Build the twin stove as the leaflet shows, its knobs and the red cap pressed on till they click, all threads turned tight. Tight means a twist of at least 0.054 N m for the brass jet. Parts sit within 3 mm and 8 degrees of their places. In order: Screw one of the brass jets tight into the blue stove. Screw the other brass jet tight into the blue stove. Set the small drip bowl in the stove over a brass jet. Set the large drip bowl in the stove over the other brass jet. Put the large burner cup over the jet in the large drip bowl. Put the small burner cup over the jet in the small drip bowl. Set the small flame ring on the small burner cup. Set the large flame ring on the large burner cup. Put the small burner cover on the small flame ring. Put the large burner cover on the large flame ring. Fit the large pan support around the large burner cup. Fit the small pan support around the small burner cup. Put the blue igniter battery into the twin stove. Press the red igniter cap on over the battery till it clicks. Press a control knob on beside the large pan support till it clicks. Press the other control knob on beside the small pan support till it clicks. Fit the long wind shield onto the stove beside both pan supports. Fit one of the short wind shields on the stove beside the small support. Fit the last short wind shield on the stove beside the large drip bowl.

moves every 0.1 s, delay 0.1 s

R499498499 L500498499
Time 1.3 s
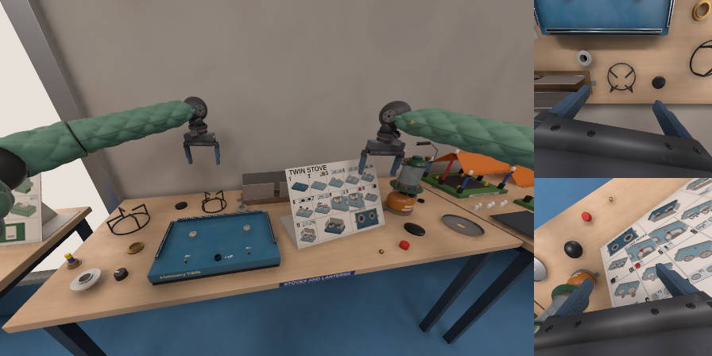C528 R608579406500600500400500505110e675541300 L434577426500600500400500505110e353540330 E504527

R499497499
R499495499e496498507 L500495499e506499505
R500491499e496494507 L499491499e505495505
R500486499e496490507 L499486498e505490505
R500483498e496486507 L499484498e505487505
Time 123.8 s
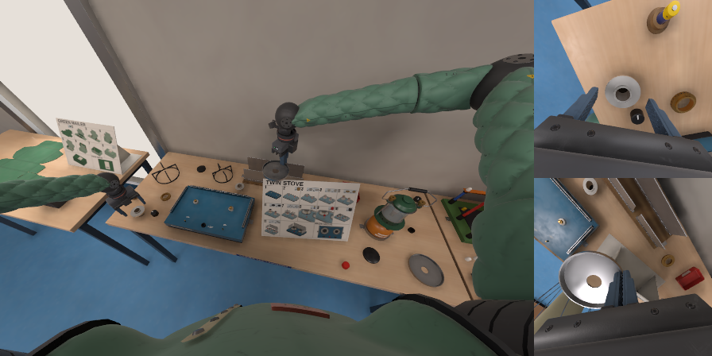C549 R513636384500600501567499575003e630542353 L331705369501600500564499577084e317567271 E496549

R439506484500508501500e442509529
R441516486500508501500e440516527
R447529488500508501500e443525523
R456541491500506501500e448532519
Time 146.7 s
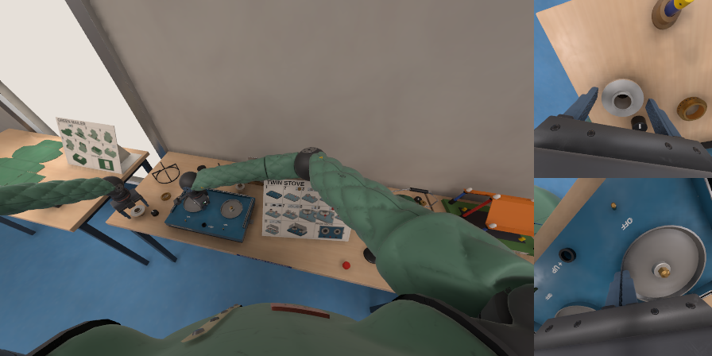C549 R422702369499600501423499563002e543610356 L333711368501600500564499577084e320570274 E496549

R501498499500500500540 L501498499500500500460
R500498499500500500540 L501498499500500500460
R500498499500500500540 L501498499500500500490
R501498499500500500540 L501498499500500500490
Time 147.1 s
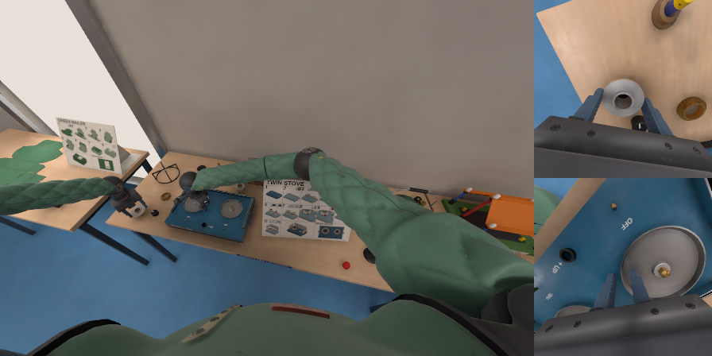C549 R421702369499600500423499563036e543610356 L333711369501600500564499577067e320570274 E496549

R502499499500500500527 L501498499500500500490
hold
R501498499
R501495499 L502495498
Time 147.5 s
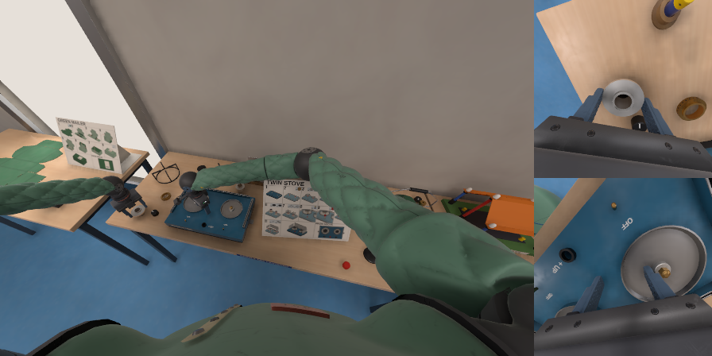C549 R422703369500600500423499563070e543610356 L333711369501600500564499577067e320570274 E496549

R501488499 L502488499
R505479504501498500500 L506478499
R516471515501494500500 L515464500
R530471527500490500500 L526457501e498488498
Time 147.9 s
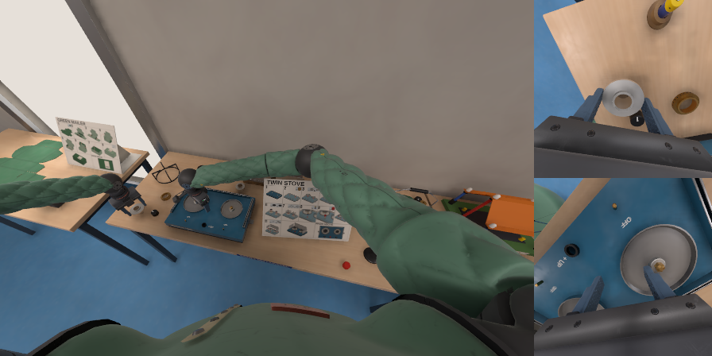C549 R424696371500600501420499560070e547605359 L336704368501600500564499577067e319567270 E496549

R541475538499487500500 L540455504e501487506
R546484543499485500500 L551461505e504491513
R548491547500484500500 L557467507e507494520
R549500548500483500500 L560473507e509497524
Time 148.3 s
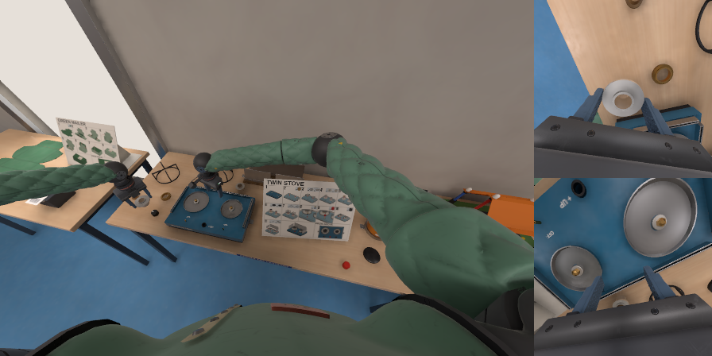C549 R441688389499600500410499543070e561597364 L354687371500600501564499577067e317561271 E496549

R546508545500483500500 L561479507500500500500e512499530
R543518542500485499500 L563484507e514501533
R538527536500487499500 L565489507e518504539
R529529526500490500500 L564495507e521504543
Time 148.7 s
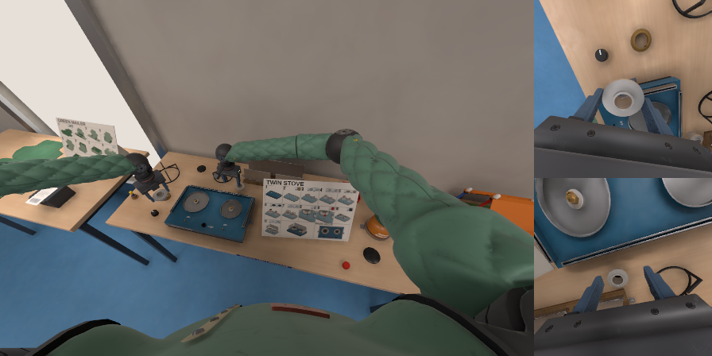C550 R458696407500600500402500522070e570597363 L379682375500600501564499577067e321561281 E496549

R518526515501494500500 L565502507e525507547
R508516507 L562509506e527512546
R502506501 L553518506e527516542
R501501498500500500500 L540525503e526518537
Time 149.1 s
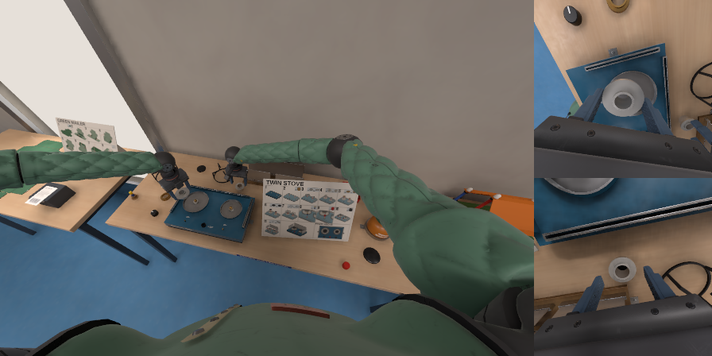C550 R462704411500600500401500517070e570601361 L404686378500600500564500577067e330564298 E496549

L520523501
L506516499
R501498499 L501507498
hold
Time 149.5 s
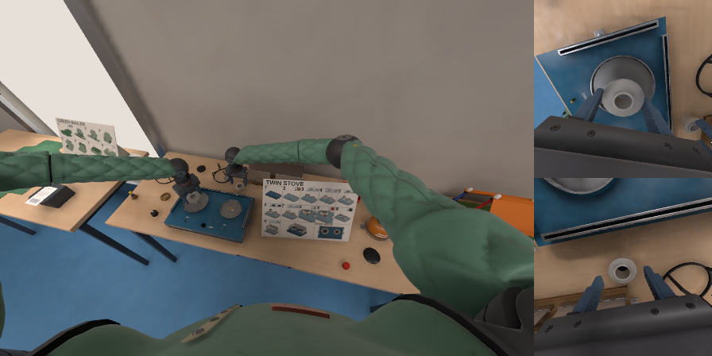C550 R462704411500600500401500517070e570601361 L409693378500600501564499577067e334567302 E496549

hold
hold
hold
hold
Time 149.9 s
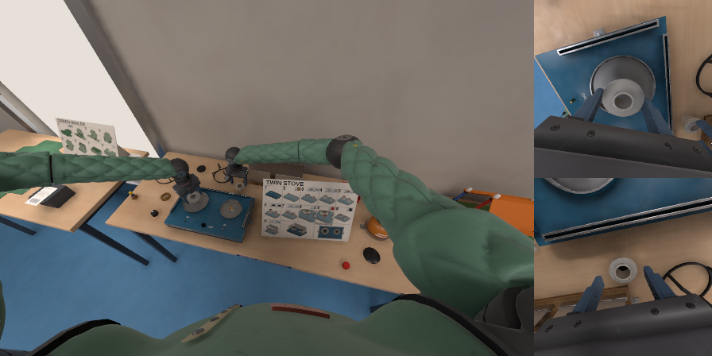C550 R462704411500600500401500517070e570601362 L409693378500600501564499577067e334567303 E496549

hold
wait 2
L501499499
L501500499
L501501499
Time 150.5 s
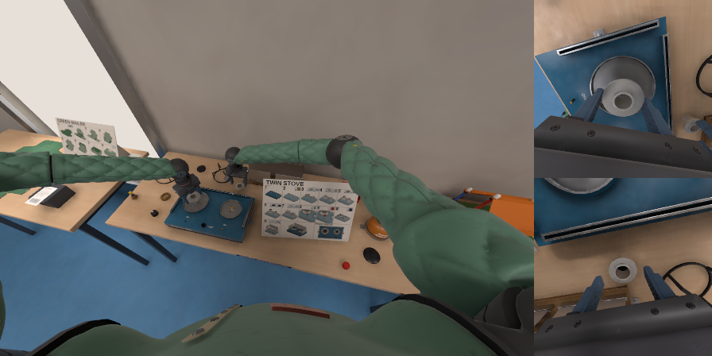C550 R462704411500600500401500517070e570601362 L409694378500600501564499577067e334568303 E496549

L500502499
L500502499
L500503498
L501503498
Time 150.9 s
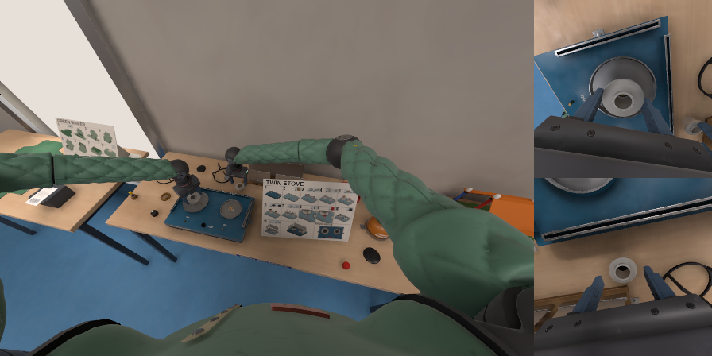C550 R462704411500600500401500517070e570601361 L408695378500600501564499577067e334568303 E496549

L501502499
L502502499
L501502499
L501503499
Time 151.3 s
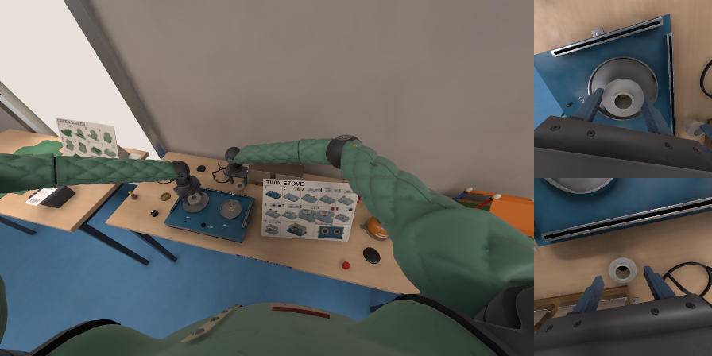C550 R462704411500600500401500517070e570601361 L409697378500600501564499577067e335569303 E496549

L501502499
L501502499
hold
L501498499
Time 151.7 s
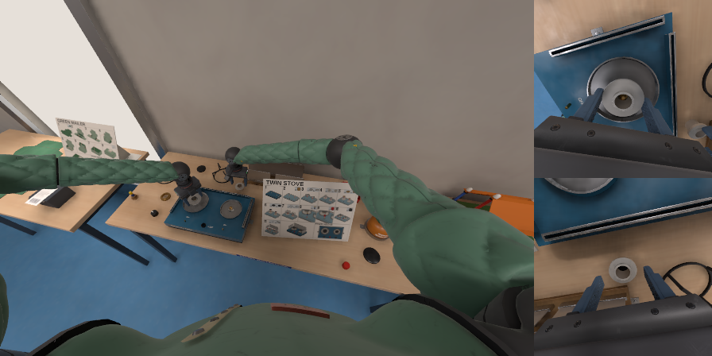C550 R462704411500600500401500517070e570601362 L408698379500600500564500577067e335570304 E496549

hold
hold
hold
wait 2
R502502499
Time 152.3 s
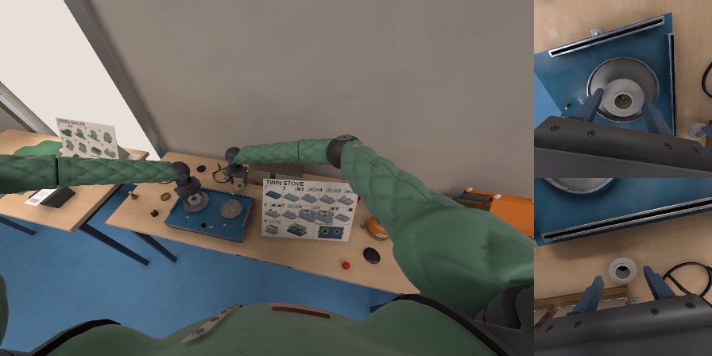C550 R462704411500600500401500517070e570601361 L409698378500600501564499577067e335570303 E496549

R502507499
R501514499
R501516499
R501513499
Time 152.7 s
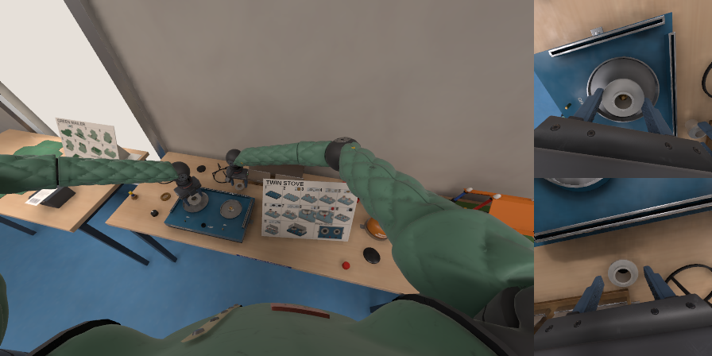C550 R462709411500600500401500517070e568604360 L408698378500600501564499577067e335570304 E496549

R501507499
hold
hold
R501498499
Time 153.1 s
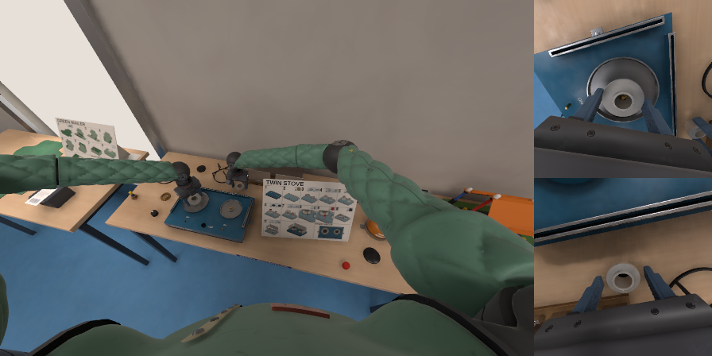C550 R462712411500600500401500517070e568605360 L409698378500600501564499577067e335570303 E496549

hold
R501499499500500500460 L501498499500500500513
R501499499500500500460
R501498499500500500460
R501498499500500500460
R501497499500500500490
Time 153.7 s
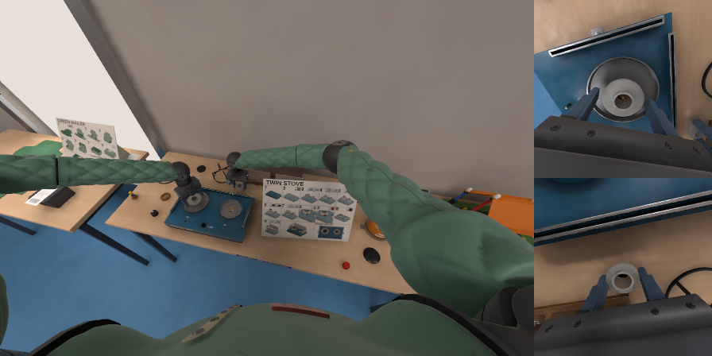C550 R463712411500600500401500517052e568605360 L409698378501600501564499577080e335570303 E496549

R501491498500500500490 L501496499
R500482497500500500490 L501491499
R500468493 L500481499
R500455488 L495472500501500500500
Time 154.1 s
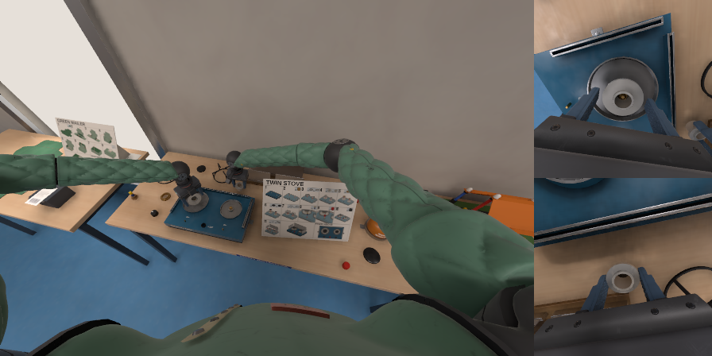C550 R462709410500600500401500517052e569603360 L409697378501600501564499577080e335569303 E496549

R499448479 L480470505
R497450468 L463474511e490489487
R495462456 L449485516e492493489
R493476447 L444498518e495500492
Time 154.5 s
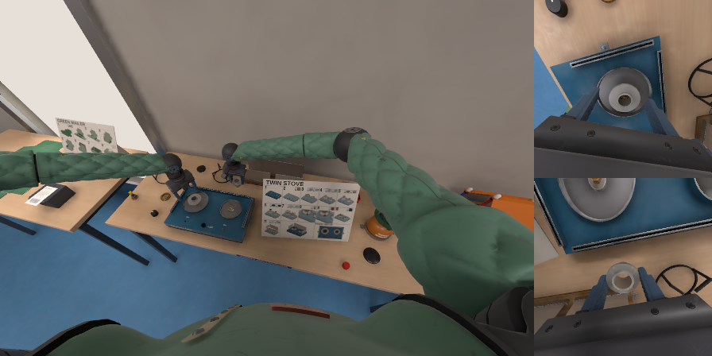C550 R461688401500600500401500517052e577592364 L398685382501600502564498577080e328563295 E496549

R492491441 L442510518e500507499
R493500441 L443516519
R494512447 L448524517
R496520456 L452532515500500501500
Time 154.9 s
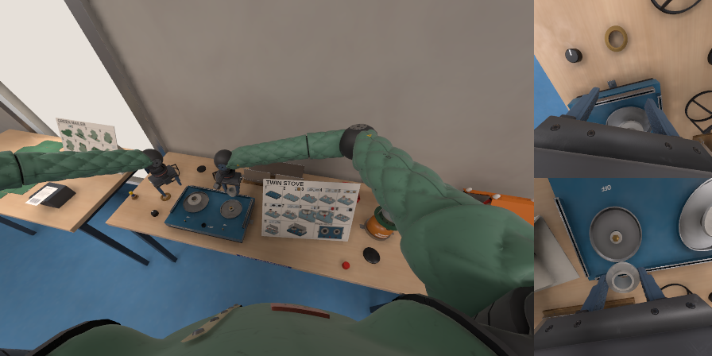C550 R458686378500600500401500517052e579594364 L374691390501600501564499577080e328566293 E496549

R498521473 L458536513
R500517490 L467536510e515524518
R501509498 L480529506e515521519
R501502499 L492520502
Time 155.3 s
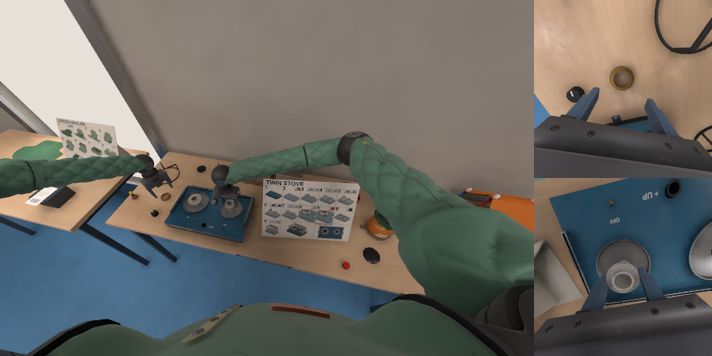C550 R457694369500600500401500517052e578599362 L358706395501600500564499577080e331574296 E496549

R501498499 L499508500
hold
hold
hold
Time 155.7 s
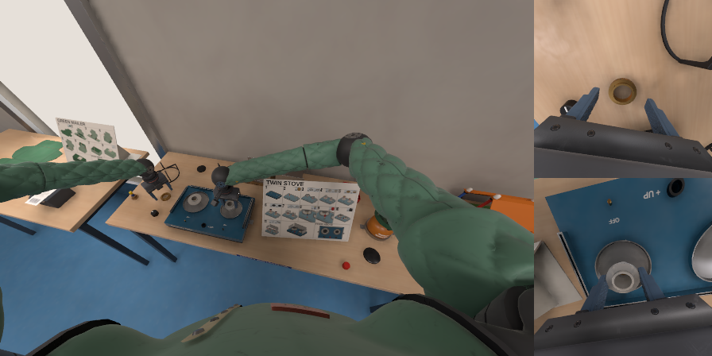C550 R457694368500600500401500517052e578599362 L357710395501600501564499577080e332575297 E496549

L501502499500500500490
L501507499
L501511499
L501513499
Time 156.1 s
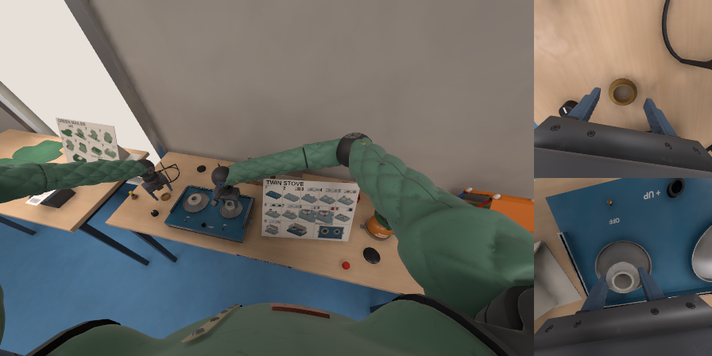C550 R457694369500600500401500517052e577599362 L357712395501600501564499577070e332577298 E496549

L501509499
L501505498
hold
hold
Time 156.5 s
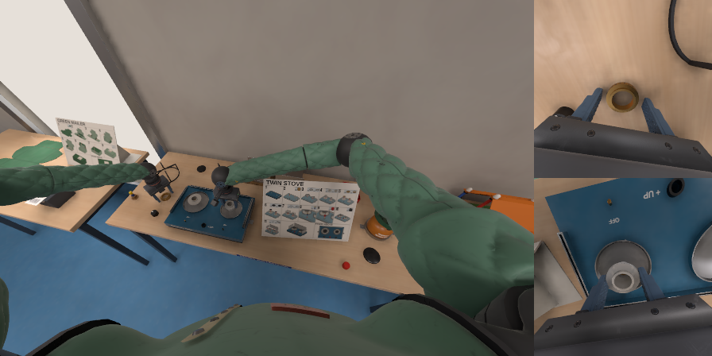C550 R457694368500600500401500517052e577599362 L357716395501600501564499577070e333579298 E496549

hold
R501499499
R501501499
R501502500501500501500
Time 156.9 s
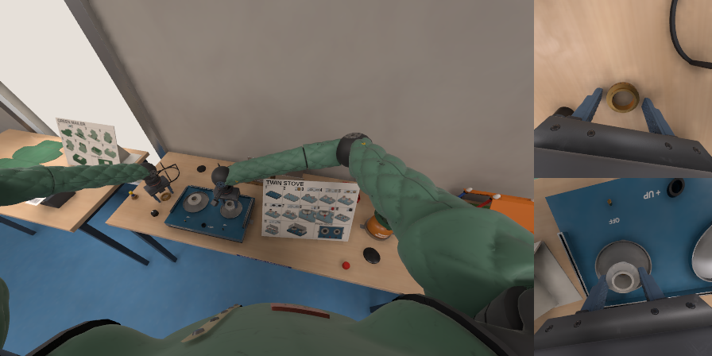C550 R457695368500600500401500517052e577599362 L357716395501600501564499577070e333579299 E496549

R501502500
R501502499
R501502499
R501503499
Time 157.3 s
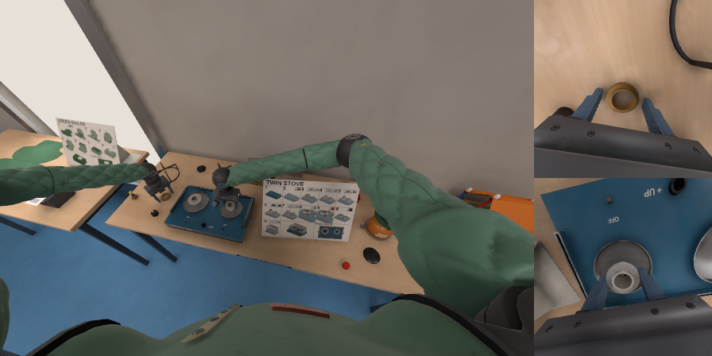C550 R457696369499600500401499517052e577600362 L357716395501600501564499577070e333579299 E496549

R501503499
R501503499
R500503499
R501503499
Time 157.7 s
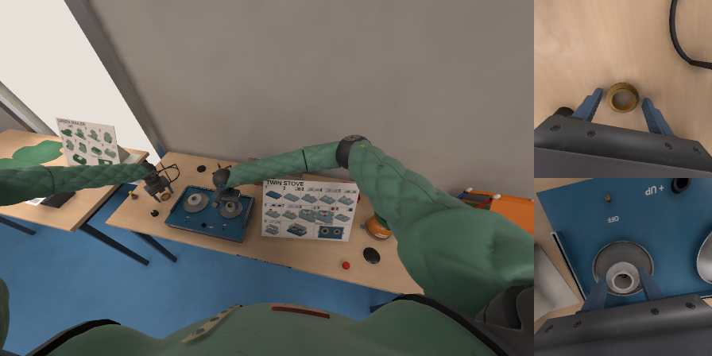C550 R457698369499600500401499517052e577601361 L357716395501600501564499577070e333579299 E496549

R501502499
R501498499
hold
hold
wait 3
